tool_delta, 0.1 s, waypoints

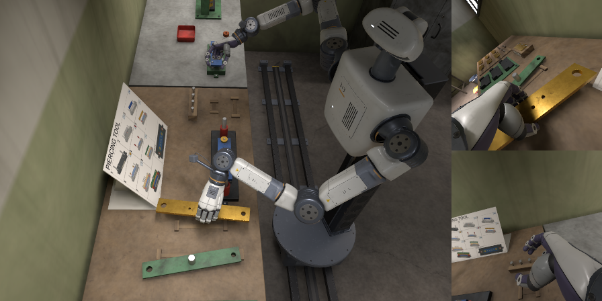R -1 993 1247, -24 64 -73, -95 0 32, 50, tips 15 14 124, 23 79 125, 7 80 126, -10 40 66, -21 39 59. L -32 1145 611, -15 99 1, 26 3 97, 46, tips 17 -14 125, 20 -77 126, 4 -73 126, -12 -73 122, -28 -71 110. Base. Camera 1219, 3 79 61, 100 -4 0

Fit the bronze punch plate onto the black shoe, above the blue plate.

R500498498500500500501t500500500i500500500m500500500r500500500l499500500 L501516477499500509485t501466491i500522496m500510496r500503499l500500500 B500500500
